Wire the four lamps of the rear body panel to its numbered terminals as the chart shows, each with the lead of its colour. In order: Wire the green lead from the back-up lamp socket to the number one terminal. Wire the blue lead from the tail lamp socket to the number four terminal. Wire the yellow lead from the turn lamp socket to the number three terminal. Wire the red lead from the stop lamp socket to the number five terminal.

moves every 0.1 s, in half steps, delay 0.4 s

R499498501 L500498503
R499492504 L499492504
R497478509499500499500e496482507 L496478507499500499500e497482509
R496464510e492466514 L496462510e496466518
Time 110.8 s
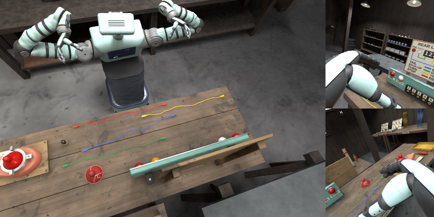C565 R400688406569544442434504425081t513490603i518589604m503590605e326704428 L536688448493542410405525519080t513510603i518411604m503411605e573719511

R496452510e490454519 L496452510e495456523
R496444507e492450520 L497446509e493452521
R499450501e492452517 L500450503499500501500e493454521
R499456499497500500500e492456517 L500454500e493456524
R499460499e490456516 L500458500e491454533
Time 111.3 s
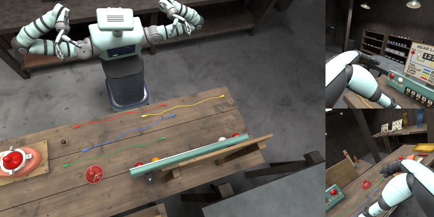C565 R400681408569543441434504425081t513490603i518589604m503590605e325697431 L535680449494542409405526518080t513510603i518411604m503411605e572712514

R499458501500500500500e492452517 L500456500e488450544
R500456503e493450518 L500456503e485446550
R499456501e492452517 L500458503e487446543
R500460500e493454516 L500458500e489448531
R500462497e493454516 L500462497501500499500e493452521
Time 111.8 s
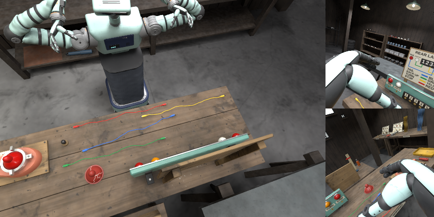C565 R400667407569543441434503425081t513490603i518589604m503590605e322684437 L535666449493541409405525518080t513510603i518411604m503411605e569698523

R501466496503500500500e493456513 L500468497e496456516
R500476497e494464509 L500476497e499468510
R500490500 L501490499501500501500e501486501
R499498499
hold
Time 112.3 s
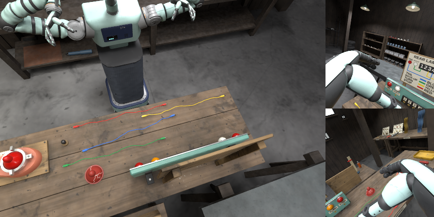C565 R400657407569543442434504425081t513490603i518589604m503590605e320670441 L536657449494542409405525518080t513510603i518411604m503411605e567684531

R500494500
hold
hold
R500496506
R506502503503496497500 L499496501
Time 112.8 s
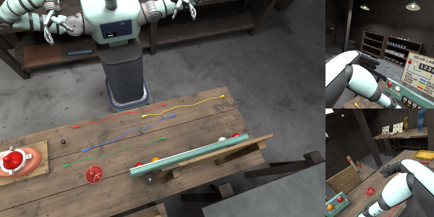C565 R400657406569544442434504425081t513490603i518589604m503590605e320669441 L536657448493543410405525519080t513510603i518411604m503411605e567682531

R514506500507490496500
R523510497511484494500
R531514500514480488500
R540518505520476483500
R551522511528470477500
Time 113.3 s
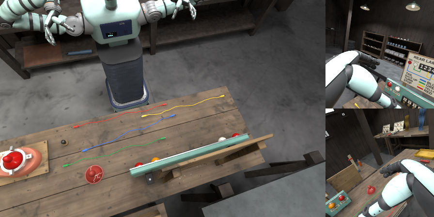C565 R402658406571544445437507423081t513490603i518589604m503590605e320669441 L536657448493542410405525519080t513510603i518411604m503411605e567682531

R558520517534466471500
R564516523539462463500
R567510532547460454500
R567498537559462445500e507536465
R563480541568462438500e505534472
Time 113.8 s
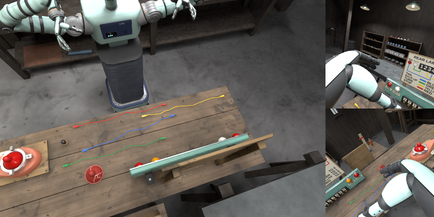C565 R417664409591536479465539415081t513490603i518589604m503590605e320672438 L536656448493542410405525519080t513510603i518411604m503411605e567682531

R554462539580466432500e507540467
R543444525591470426500e509544464
R528430502601476422500e509546467
R511424472609482422500e514550466
R498430436618488422500e514550466
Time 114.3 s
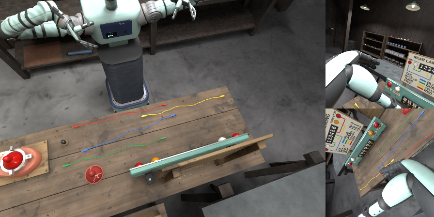C565 R433660418598488516519583448081t513490603i518589604m503590605e322680429 L536656448493542410405525519080t513510603i518411604m503411605e567682531

R484446401622496423500e514546472
R474478372626504427500
R469518351629510433500
R466562342629516439500
R467604348626524444500
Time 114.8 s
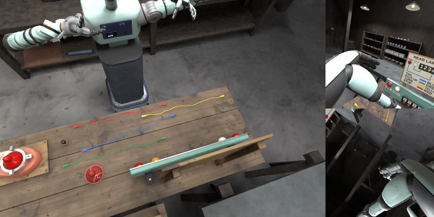C565 R434640401555424465582541541081t513490603i518589604m503590605e325692421 L536657448493542410405525519080t513510603i518411604m503411605e567682531

R468642366622532454500
R472670394617536466500e522536483
R472684428607538476500e518532487
R474686461597538486500e521532487
R474678489589538494500e521532487
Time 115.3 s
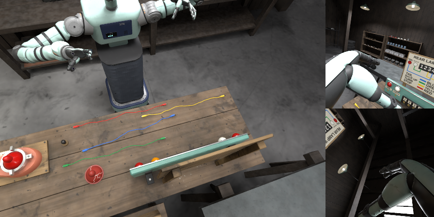C565 R425663361516484403587456522081t513490603i518589604m503590605e330705415 L536656448493543410405525519080t513510603i518411604m503411605e567682531

R475662512579536502500e524530487
R476644527568532507500e522528488
R477622536558528512500
R478598540548522513500
R481576540538518515500
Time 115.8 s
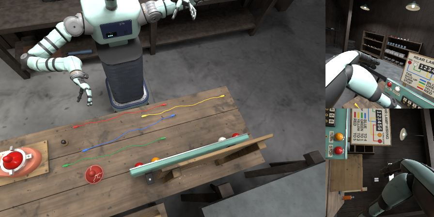C565 R416719353483569429574461445081t513490603i518589604m503590605e335714412 L536656448493542410405525519080t513510603i518411604m503411605e567682531

R484558534530514515500
R488540527523510511500
R492524520516506507500e507512498
R495512511
hold
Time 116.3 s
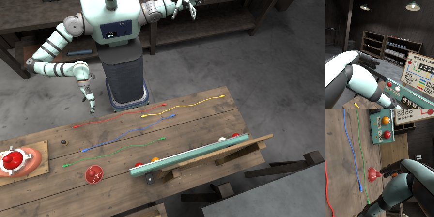C565 R410743363464586463565495424081t513490603i518589604m503590605e339719411 L536656448493542410405525519080t513510603i518411604m503411605e567682531

hold
hold
hold
R499496501
R497494503
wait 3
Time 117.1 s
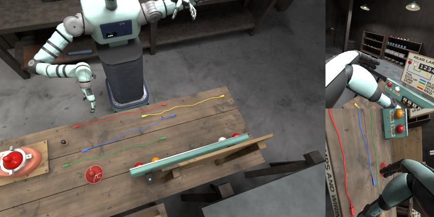C565 R409746365462587468563500423081t513490603i518589604m503590605e340721411 L536656448493542410405525519080t513510603i518411604m503411605e567682531

L499498501
R500496503 L494502497500504503500
L490510490503510508500
L484518485506516514500
L478526479506520520500
L470532476507526527500
L459536474509534537500
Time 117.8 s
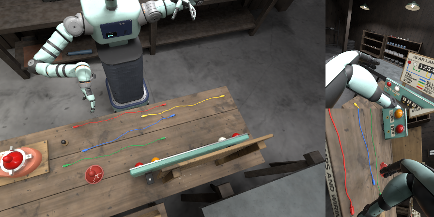C565 R409746366462587468563500423081t513490603i518589604m503590605e340721411 L535657447491543410405523521080t513510603i518411604m503411605e567683531

L449536473508538547500
L439534474509542559500
L428526480510544573500
L425512486508544589500
L429492490509544603500e507542487
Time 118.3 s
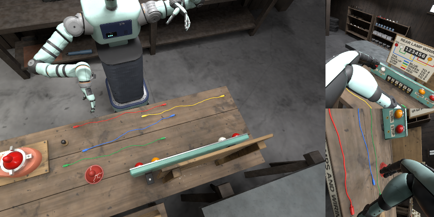C565 R409746366462587468563500423081t513490603i518589604m503590605e340721411 L526666440458542419410496544080t513510603i518411604m503410605e568687530

L442470494512540617500e505542486
L464452491516534630500e505544483
L497442480522528641500e504544476
L535442464529520648500e505548474
L573460445536512652500e504552470
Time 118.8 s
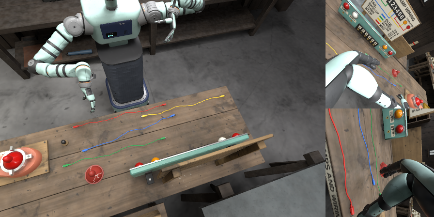C565 R409746366462587468563500423081t513490603i518589604m503590605e340721411 L505668436415492448464437569080t513510603i518411604m503410605e570696526

L602494426542504655500
L619538412550494655500
L619584406557488648500e500536469
L605626412562482638500e497538460
L581654425563476628500e497532458
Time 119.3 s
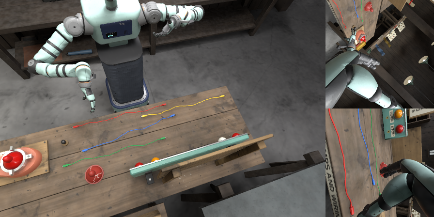C565 R409746366462587468563500423081t513490603i518589604m503590605e340721411 L516653425477419446570448548080t513510603i518411604m503410605e571709519

L556666445563472616500e497522458
L531666468562470602500e498514459
L510656487559468588500e496510455
L493640504555466573500e496508452
L483620517552466559500e495504453
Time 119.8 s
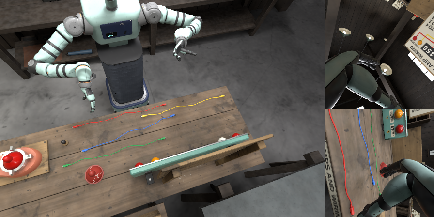C565 R409746366462587468563500423081t513490603i518589604m503590605e340720411 L547691400564502424571535561080t513510603i518411604m503410605e570718509

L481600526549468545500e495504456
L479580530542472532500e494502460
L478564531536476523500e495502465
L482548530531480516500e494500469
L486536526527484509500e495500473
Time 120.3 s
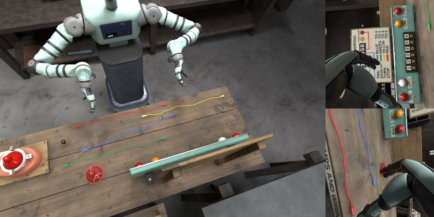C565 R409746365462587468563500423081t513490603i518589604m503590605e340720411 L547728401559569459527531591080t513510603i518411604m503410605e569721498

L489524520520488505500
L493516516513492504500
L496508510509494503500
hold
hold
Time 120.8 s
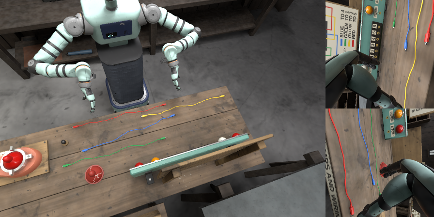C565 R409746366462587468563500423081t513490603i518589604m503590605e339721411 L541745410551586495504503600080t513510603i518411604m503410605e568721491

hold
hold
L499494504
hold
hold
L499496501
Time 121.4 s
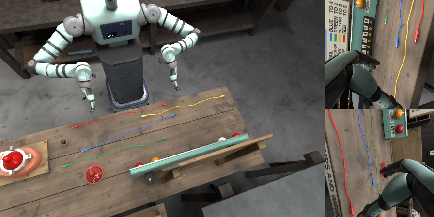C565 R409746366462587468563500423081t513490603i518589604m503590605e339721411 L541746411550587500501500600080t513510603i518411604m503410605e567721490

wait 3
Li499500500m500510501
Li497500500m500537490
Li496500500m501550470
Li496500500m502539461
Lm502519469
Lm501505485
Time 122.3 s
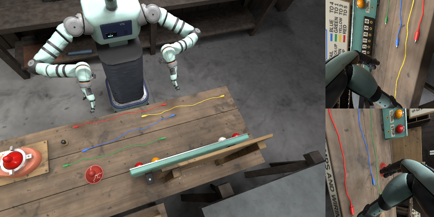C565 R409746366462587468563500423081t513490603i518589604m503590605e339721411 L541746411550587500501500600080t513510603i517411604m503423605e567721490

Lm500502494
Lm500500496
Lm500500497
Ri499500500m500490501
Ri497500500m500463490
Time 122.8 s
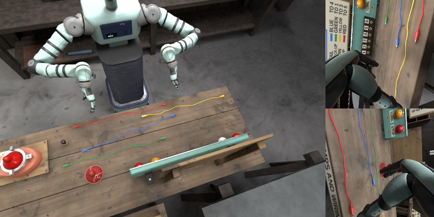C565 R409746366462587468563500423081t513490603i518589604m503590605e339721411 L541746411550587500501500600060t513511603i513412604m505463566e567721490

Ri496500500m501450470
Ri496500500m502461461
Rm502481469
Rm501495485
Rm500498494
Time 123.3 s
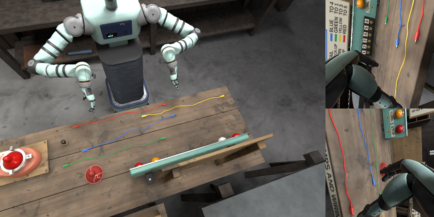C565 R409746366462587468563500423070t513490603i515589604m504555596e339721411 L541746411550587500501500600060t513511603i513412604m505463563e567721490

Rm500499496
Rm500500497 B502499500
B510496500
B522490500
B534485500
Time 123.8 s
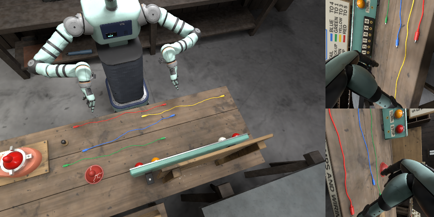C565 R409746366462587468563500423060t513489603i513588604m505536564e339721411 L541746411550587500501500600060t513511603i513412604m505463563e567721490

B543481500
B551478500
B555476500
B556476500
B555476500
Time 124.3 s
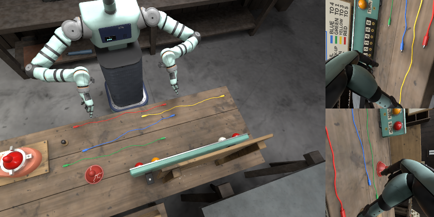C565 R408745351462587468563500423060t513489603i513588604m505537563e338721396 L540746397550587499501500600060t513511603i513412604m505463563e566721474

B552478500
B545481500
B535485500
B524490500
B512495500
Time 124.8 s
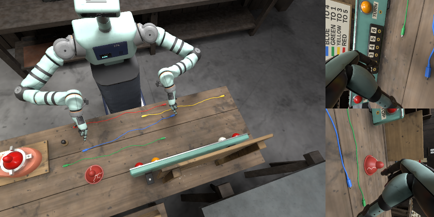C565 R405746318462587468563500423060t513489603i513588604m505537563e336721363 L537746363550587500501500600060t513511603i513412604m505463563e564721442

hold
hold
hold
hold
hold
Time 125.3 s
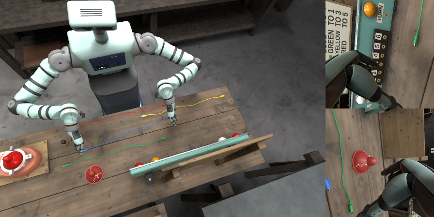C565 R404746306462587468563500423060t513489603i513588604m505537563e334720351 L536746352550587500501500600060t513511603i513412604m505463563e563721430

hold
hold
hold
hold
R483508486500504500500t500501500i500499500 L486508483500496500500t500499500i500501500
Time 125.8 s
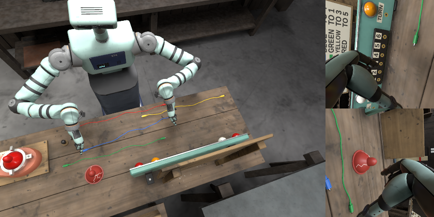C565 R405746305462587468563500423060t513489603i513588604m505537563e335721351 L536746351550587500501500600060t513511603i513412604m505463563e563721430

R467522468500510500500t500506501i500493501 L473522462500492500500t500494501i500507501
R453536454499516499500t500512501i500488501 L460534447499488499500t500488501i500512501
R444544446499520499500t500515501i500490500 L452544437496484499500t500485501i500510500
R440556444496524499500t500513500 L451554436496480499500t500487500
R444564449496528499500t500512500i500494499 L452560440496476499500t500488500i500506499
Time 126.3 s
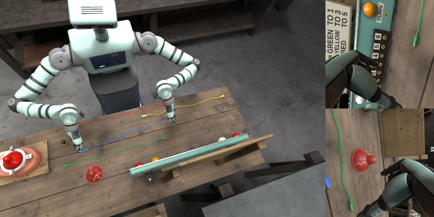C565 R400749301460587470559500419054t513493604i513582606m505537563e333721353 L533749346550587502497499600054t513507604i513418606m505463563e560724424

R454568458497530500500t500506500i500490500 L461566451496476499500t500494500i500510500
R466566469497528500500t500506500i500496500 L471568464494478500500t500494500i500504500
R483556483496520499500i500496500 L484558479494484500500i500504500
R494542494497510500500t500503500i500497500 L493542493497492500500t500497500i500503500
R499522501t500499500i500499500 L499522501t500501500i500501500
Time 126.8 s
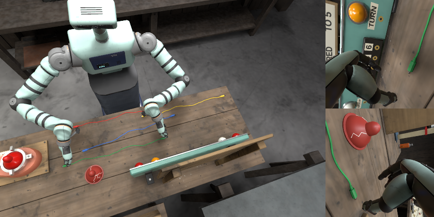C565 R386765288455587479540498408031t513510604i513570606m505537563e332727356 L521764331550586510478502598031t513490604i513430606m505463563e543737406

Rt500507499i500491499m500500499 L500504503t500493499i500509499m500500499
Rt500501500i500499500m500499500 Lt500499500i500501500m500500499
Rt500506499i500494499m500500499 Lt500494499i500506499
Rt500499500i500503500m500500501 Lt500501500i500497500m500500501
Lm500500501
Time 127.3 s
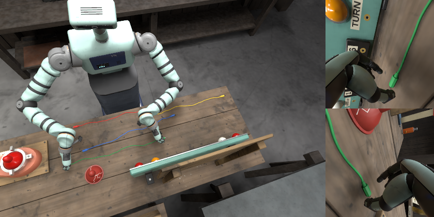C565 R383775286453586482531497405025t513513604i513564606m505537562e335733357 L519774328549586512470503595025t513487604i513436606m505463562e538741403

hold
R503494503 L503498503
hold
hold
hold
R500508503t500505500i500495500 L499508501t500495500i500505500
